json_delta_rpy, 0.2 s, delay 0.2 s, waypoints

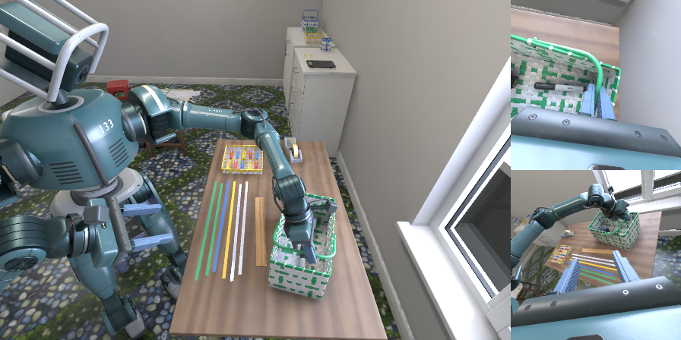R 443 22 354, 8 89 -46, 93 -23 -28, 60. L 636 317 144, 47 2 -88, 50 -83 24, 7. Camera 821 -81 770, -56 54 -63, 69 72 1

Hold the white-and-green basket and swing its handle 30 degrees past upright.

{"right": {"position": {"x": 48.0, "y": 64.7, "z": -70.0}, "rotation": {"roll": -3.3, "pitch": -5.2, "yaw": -15.5}, "grip": 0.23}, "left": {"position": {"x": 14.6, "y": -19.5, "z": 0.0}, "rotation": {"roll": -0.1, "pitch": -0.4, "yaw": -0.1}, "grip": 0.00}}
